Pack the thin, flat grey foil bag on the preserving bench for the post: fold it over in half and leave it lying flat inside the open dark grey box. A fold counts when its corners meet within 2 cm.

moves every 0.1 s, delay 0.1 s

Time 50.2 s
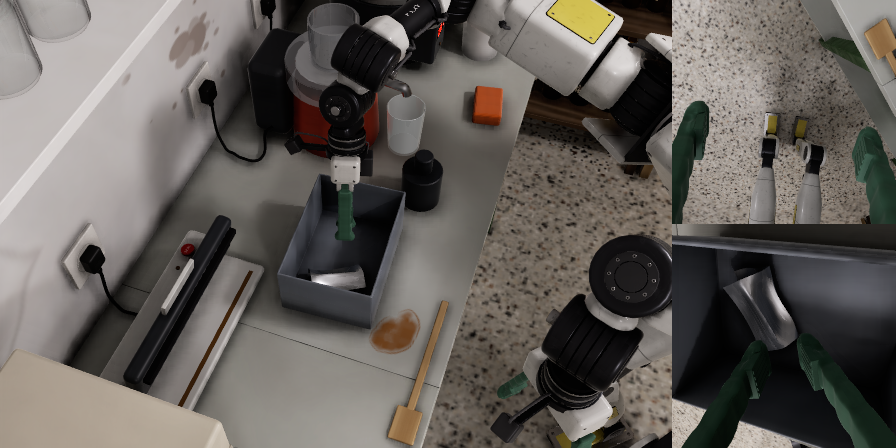C553 R499764446499595470503530595024e548691524 L560728336500600500459500591124e628650309

R501494500502496500500e500489493
hold
R499500500500500500500
R500501500
hold
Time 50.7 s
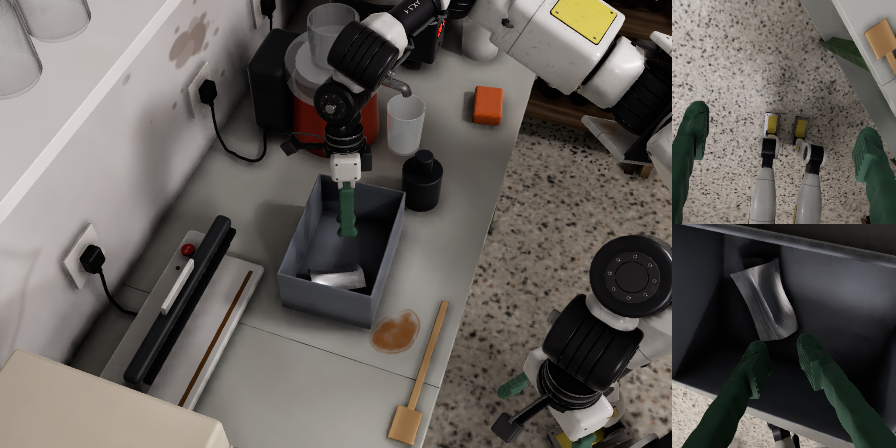C553 R500761446501596473496527596024e547685521 L560728336500600500458500591124e628650309

hold
R499501499500493502500
R498503499500485504500
R498505498500477506500
R497506497500470508500
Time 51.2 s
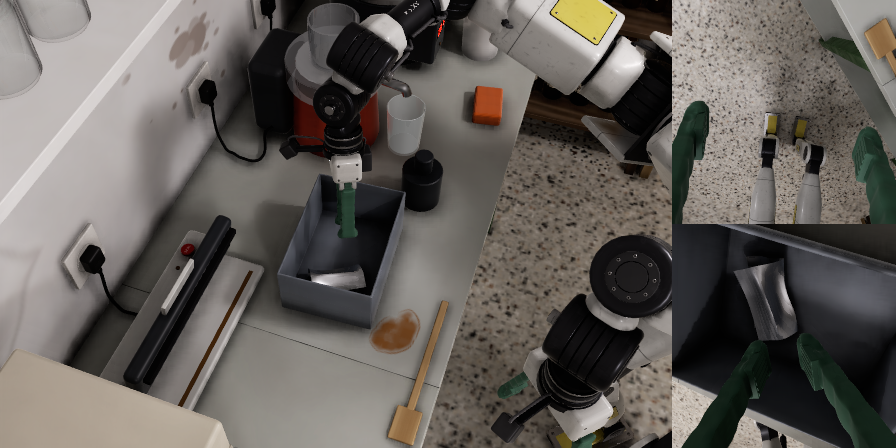C553 R500762445502596473484527595024e547685520 L560728336500600500459500591124e628650309

R497507497500468509500
R498507497500468509500e499495494
R497506497500467509500
R497505498500467509500
R497506498500468509500
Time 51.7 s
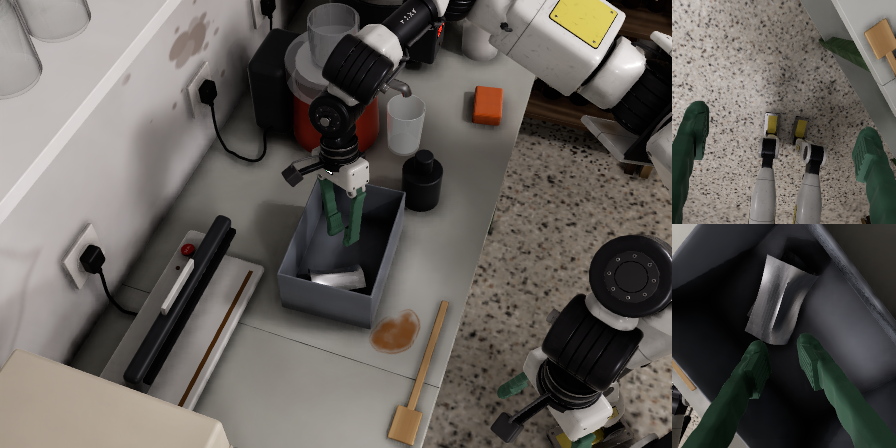C553 R498765444502597474429520567024e546684517 L560728336500600500459500591124e628650309

R497506497500468509500
R497506497500468509500
R497506497500469509500
R498505498500474507500e498502497
R499504499500482505500e498503498
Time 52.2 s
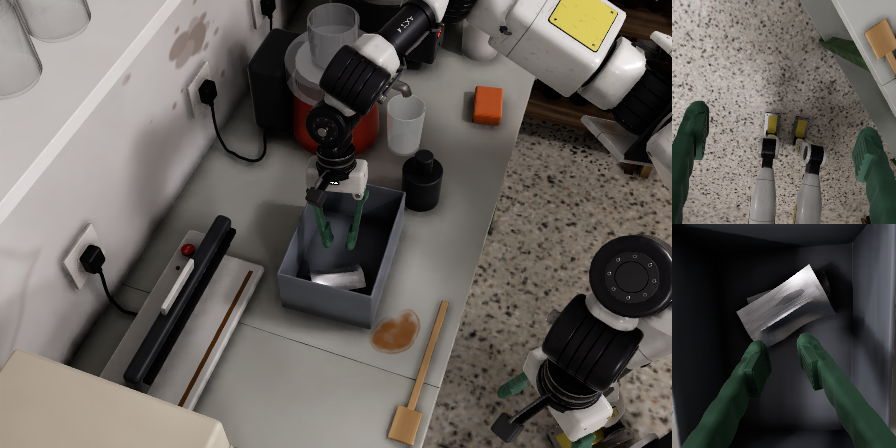C553 R496769442501597475401505513024e545683514 L560728336500600500459500591124e628650309

R499502499500491503500e499502499
hold
hold
R500499500500500500500
hold
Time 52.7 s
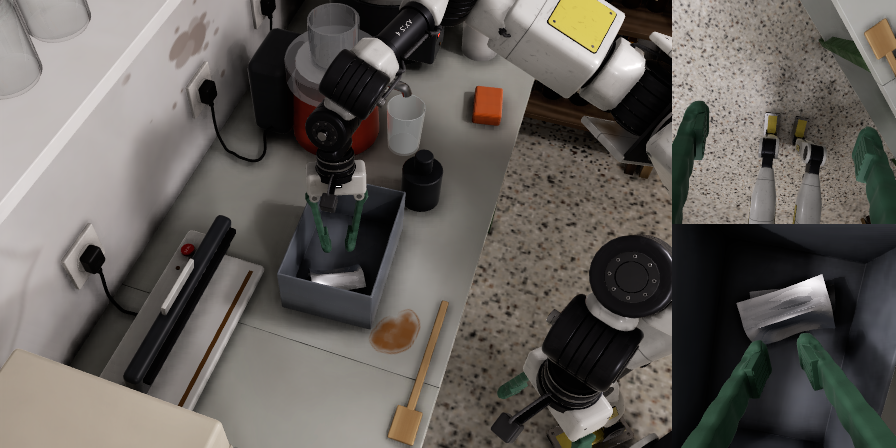C553 R496770442501597476400500495024e545684514 L560728336500600500458500591124e628650309

R500501500500500500529
R499505499503499500500
R498509497505497500500
R497514495508495501500
R496518495511494501500
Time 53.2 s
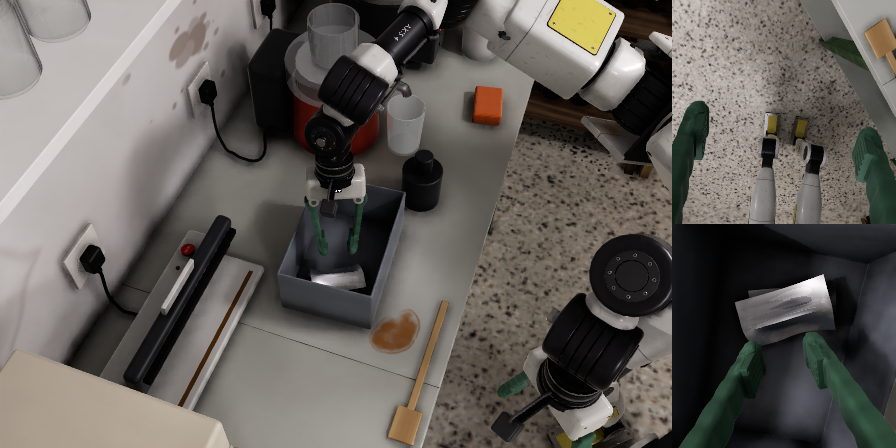C553 R496772441501598479400500493041e543684510 L560728336500600500459500591124e628650309

R496519495512495501500
R498520496511497501500
R499519498508498501500
R499516499504499501500
R500513500
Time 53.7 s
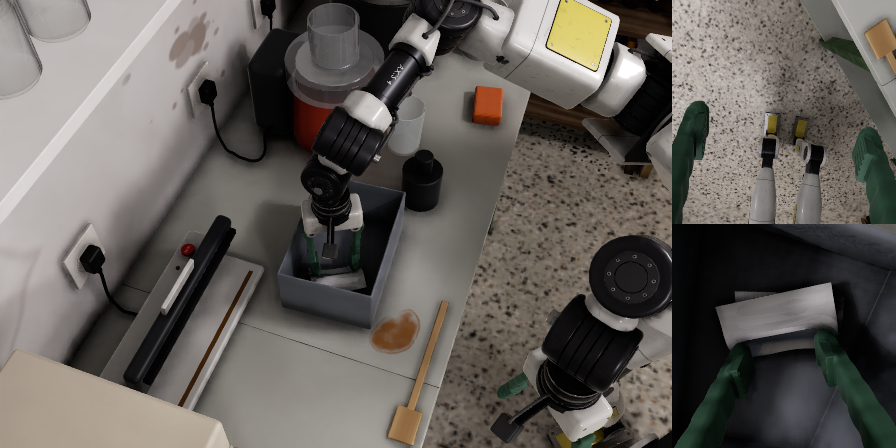C553 R494782439501600499401501485053e539684493 L560728336500600500459500591124e628650309

R500511500
R500509500
R500507500
R500505500
hold
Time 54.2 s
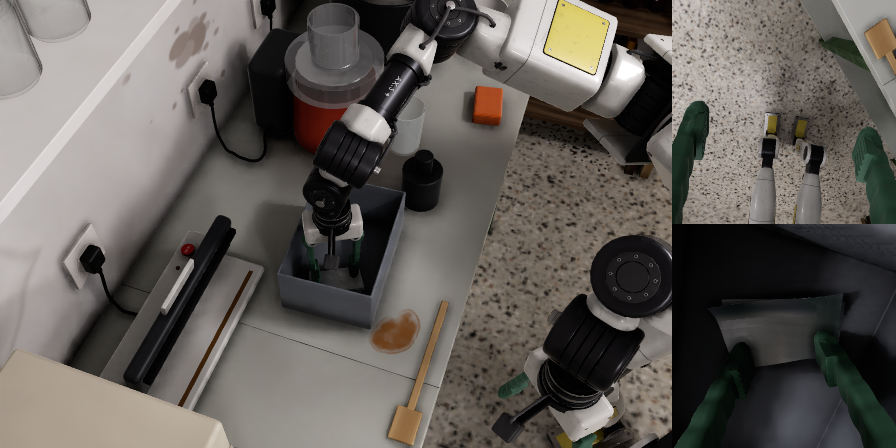C553 R494787439500600500401500485054e538687493 L561728336500600500458500591124e628650309

hold
hold
R500500501
R500496501
R500490500
R500483500
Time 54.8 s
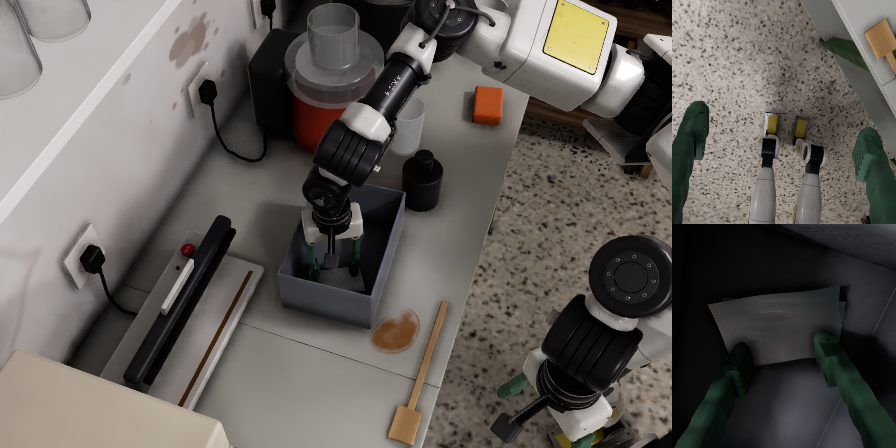C553 R494786439501600500401501485053e538686493 L560728336500600500459500591124e628650309

R502479502496502500500
R503479503491503499500
R503479505488504498500
R503481506487504498500
R502485504489503499500
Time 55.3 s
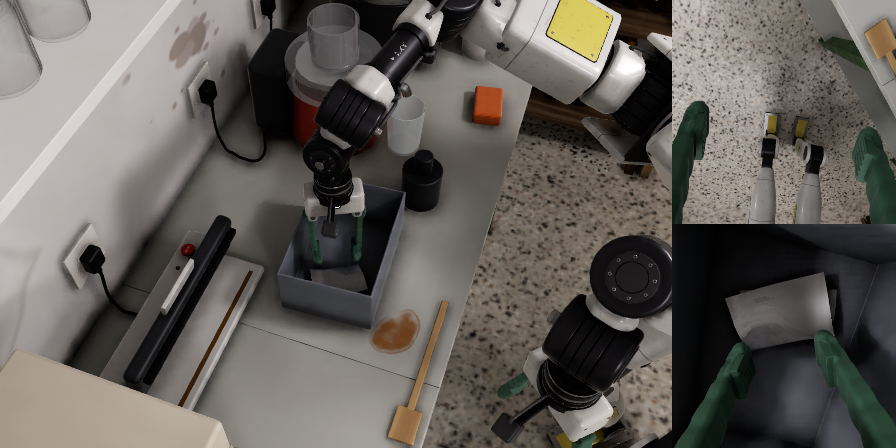C553 R495775441501599486401500490053e541684503 L560728336500600500458500591124e628650309

R502490503493502499500
R501494501496501499500
R500498500
hold
hold
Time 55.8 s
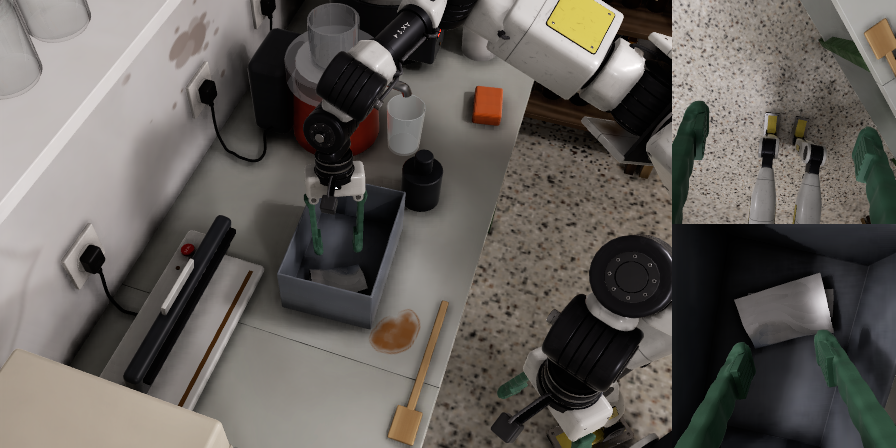C553 R496771442502597476400500492053e544685513 L560728336500600500459500591124e628650309

R500503499503499500500e498495491
R499507499507498501500e496492482
R497510498510497502500
R497513498512496502500
R496515497512496501500
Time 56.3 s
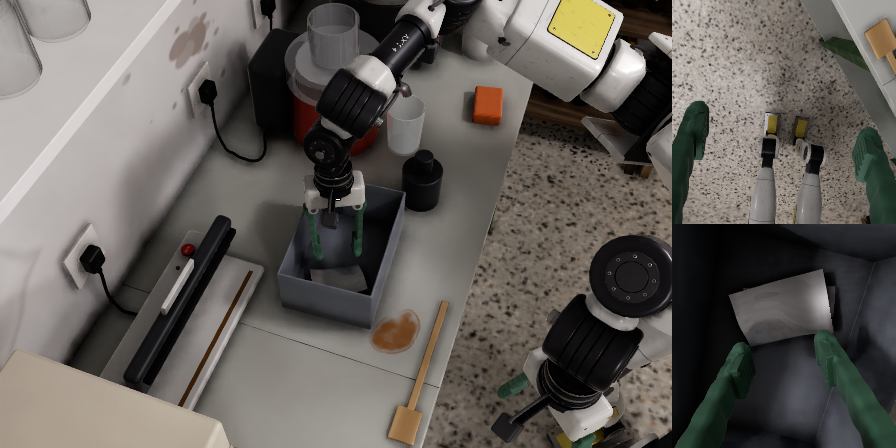C553 R495774441501599487401500489053e542683506 L560728336500600500459500591124e628650309

R497517498511497501500
R499517499507498501500
R500515501
R500512501
R500508500
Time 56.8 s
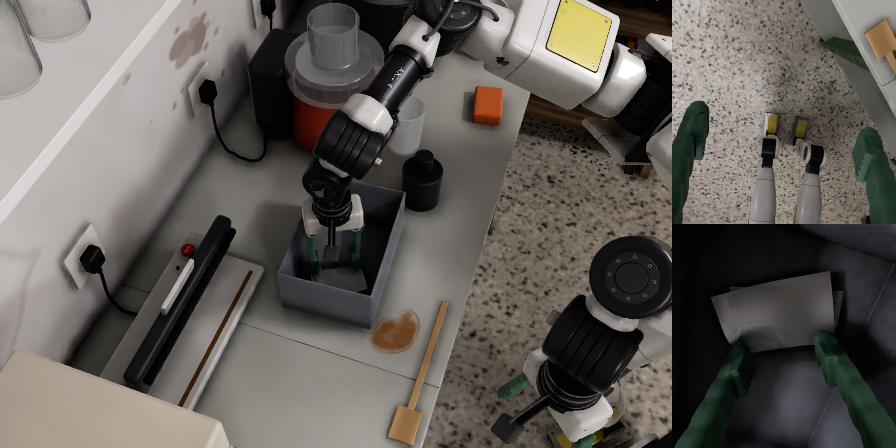C553 R494783441501600501401501485053e539684493 L560728336500600500458500591124e628650309

R499504500500502500500
R500503501500504500500
R500502502500506501500
R500502503500507501500
R500502503499507500500
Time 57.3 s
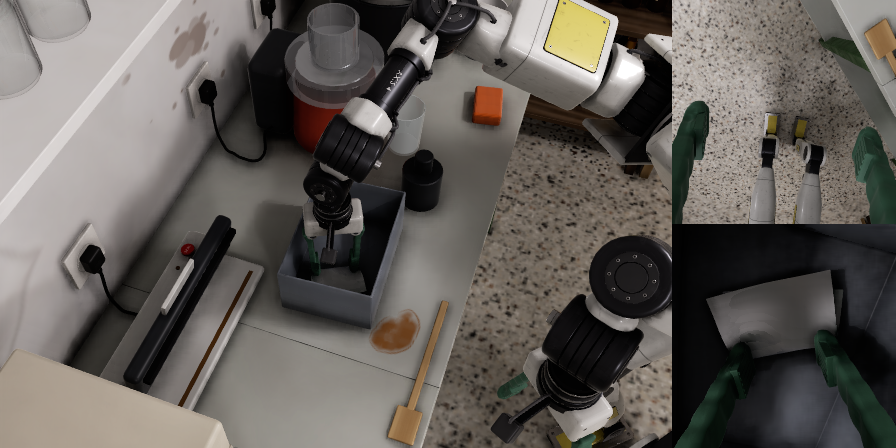C553 R494785441500600501400500492053e538685494 L560728336500600500459500591124e628650309

R500502502499506499500
R500502502500506500500
R500502501500507500500
R500502501500506500500
R500502502500504500500
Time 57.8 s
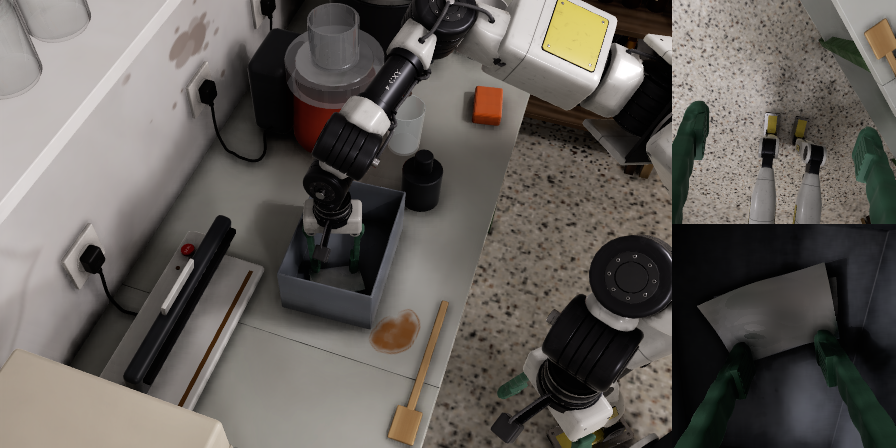C553 R494786442500600500400500504053e538687496 L560728336500600500459500591124e628650309

R500501501500502500500
hold
R500500500
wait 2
R500502500
R500503500
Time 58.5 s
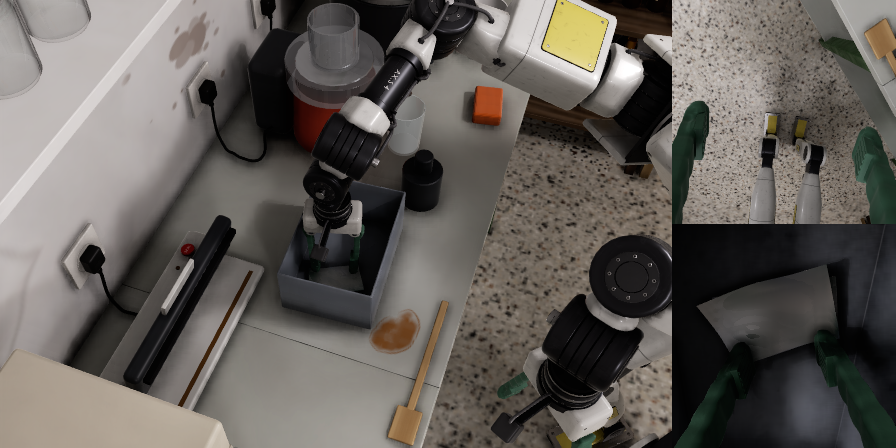C553 R494787443500600500400500507053e538688496 L560728336500600500459500591124e628650309

R500503500
R500504500
R500505501
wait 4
R500501500
R500497500
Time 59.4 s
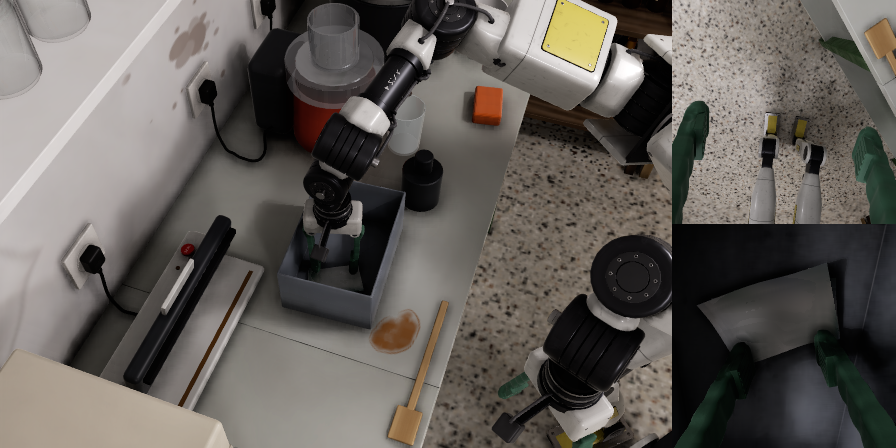C553 R494787443500600500400500507053e538688496 L561728336500600500459500591124e628650309

R500490500
R500484500
R502480500496499500500
R503478499491499501500e509492526
R503479499488498501500e511495533
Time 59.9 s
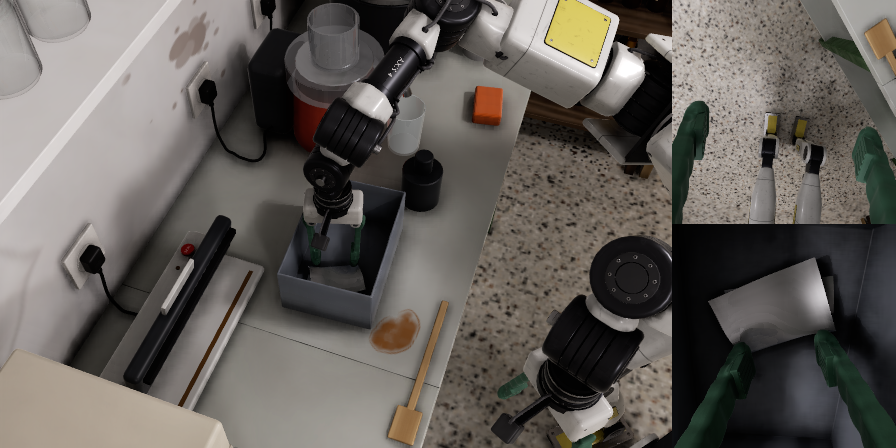C553 R495780443500600496400500506053e539685499 L560728336500600500458500591124e628650309

R503481500487498500500
R503484499489498500500
R502489499492498500500
R501494499
hold
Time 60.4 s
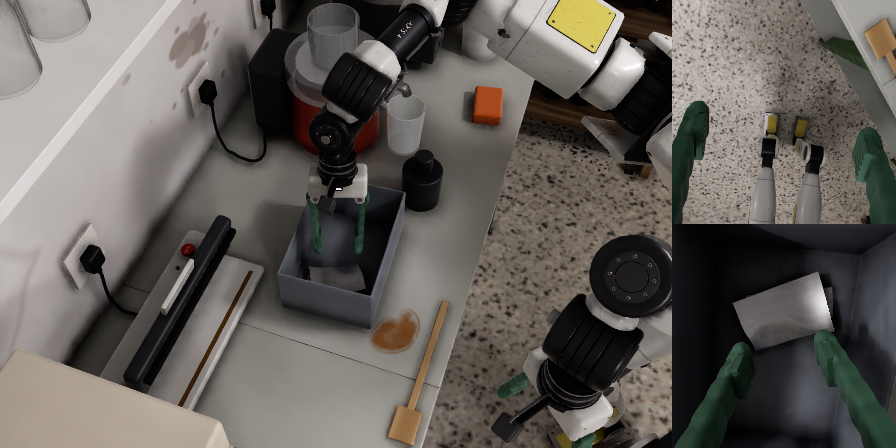C553 R496771442499597477400500503053e545685514 L560728336500600500458500591124e628650309

hold
hold
hold
R499505497502499500500
R498510494505498500500
R496515490509497500500
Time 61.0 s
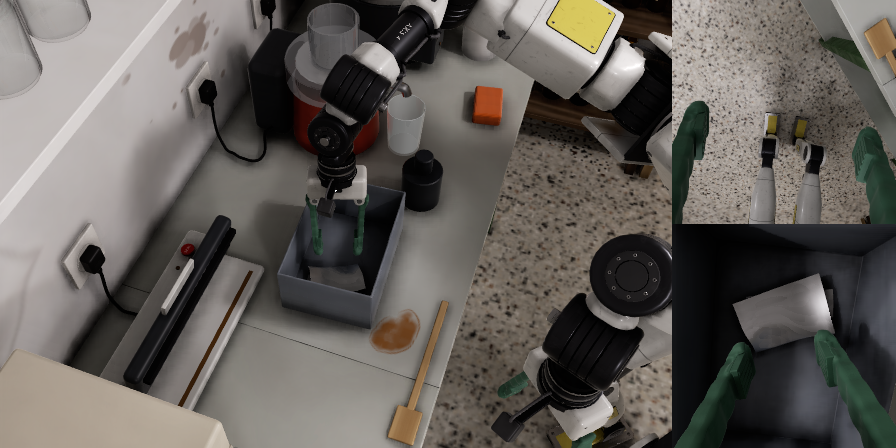C553 R496772441500598479400500502053e544685513 L561728336500600500458500591124e628650309

R495518488511497500500
R497521490511498500500
R498522494509498501500
R499519497506499501500
R499514499504500501500
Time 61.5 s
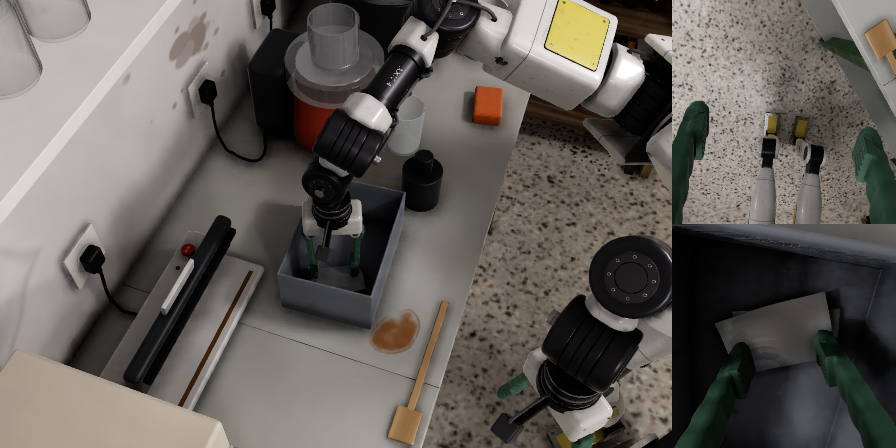C553 R494783436500600497400500497053e538685495 L560728336500600500459500591124e628650309

R500510500
R500507499501500500500
R500505500
R501504501
R503504502500502500500
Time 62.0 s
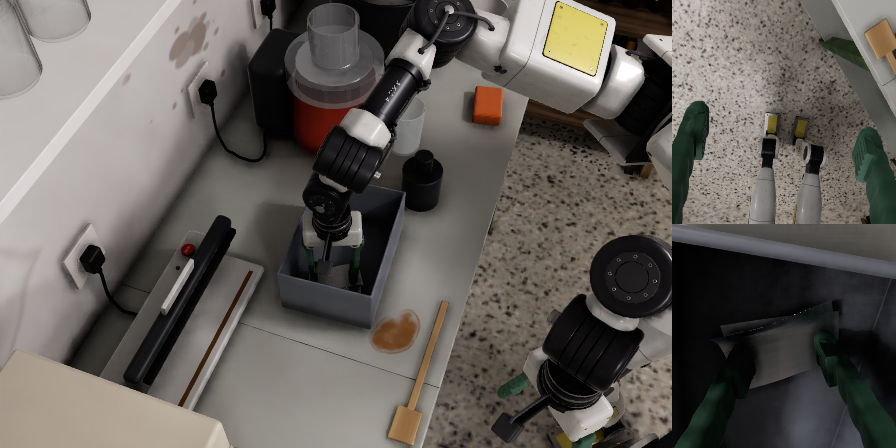C553 R494787436500600500400500497053e537687490 L560728336500600500459500591124e628650309

R506504504500505500500
R509504508500507500500
R511504510500509500500
R510504508500508500500
R508504506500506500500
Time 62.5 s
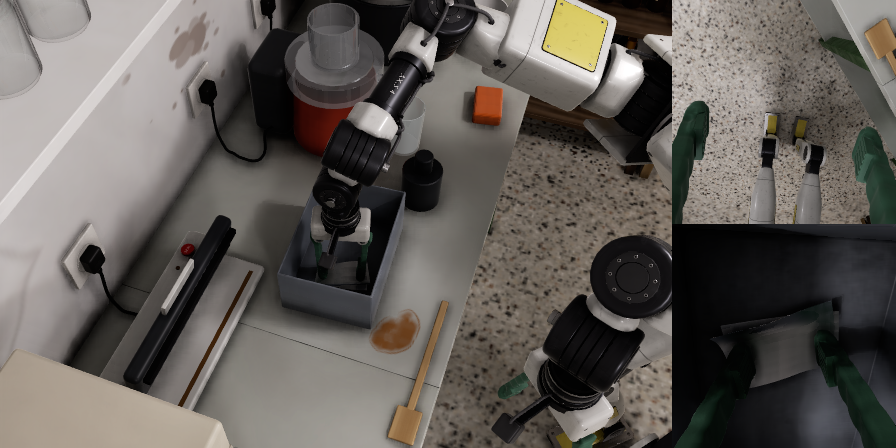C553 R498787439500600500400500509053e538688495 L561728336500600500458500591124e628650309

Re501499503
R502503502
R501498501
R500491501
R499479500
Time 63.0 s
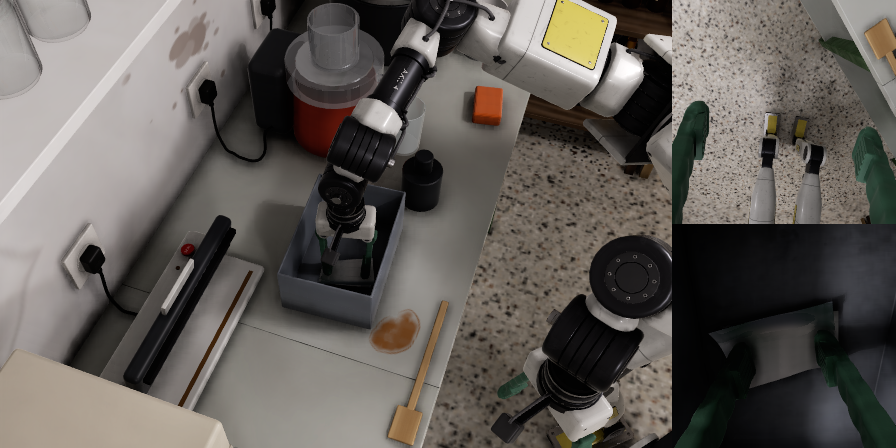C553 R500786440500600500401500513053e538687498 L560728336500600500459500591124e628650309

R500473500
R501482499
hold
R499500500
hold
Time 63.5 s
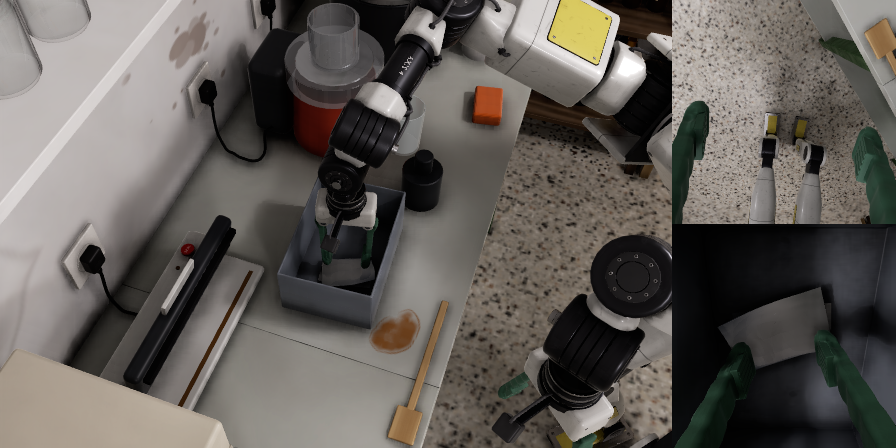C553 R500778440500600500401500513053e540683498 L560728336500600500458500591124e628650309

hold
hold
hold
hold
hold
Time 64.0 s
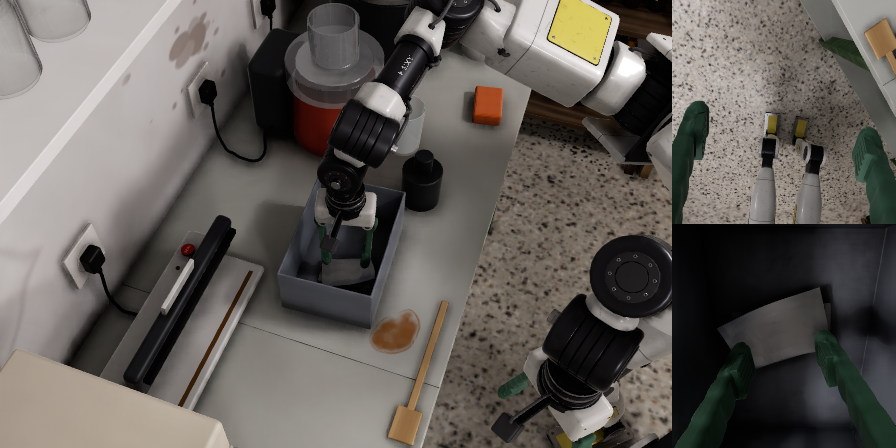C553 R499778440500600500401500513053e540683498 L560728336500600500459500591124e628650309

hold
R500499500499507501471
R498497500497515502500e502500509
R497496501495522503500
R497495501493528503500
R496495501493531504500
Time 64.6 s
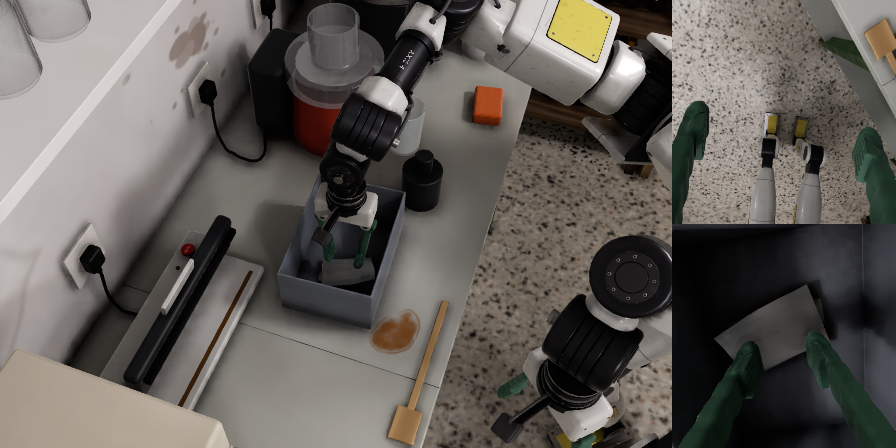C553 R499777440496600496406498533032e541684502 L560728336500600500459500591124e628650309

R495494501493532504500
R496494500493532504500e505502516
R496496500494531504500
R494498501496531506500
R491501502497531508500
